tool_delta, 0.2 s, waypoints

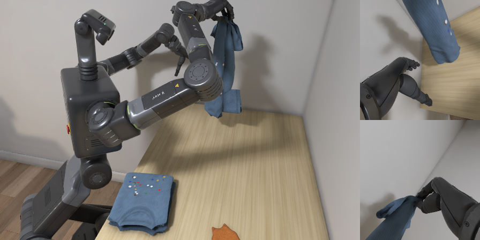R 180 236 1129, 64 62 46, 51 -79 35, 0, tips 16 36 125, 21 51 126, 5 50 127, -12 47 122, -28 49 109. L 36 524 1257, 0 100 0, -98 0 -17, 96, tips 15 12 123, 21 -106 124, 4 -106 125, -13 -107 122, -28 -104 102. Base. Camera 791, 0 54 84, 100 1 0

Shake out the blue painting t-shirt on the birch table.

R523472542500500500500t505539479i498477489m500487492r500500500l500500500 L496539503500501513500 B500500500
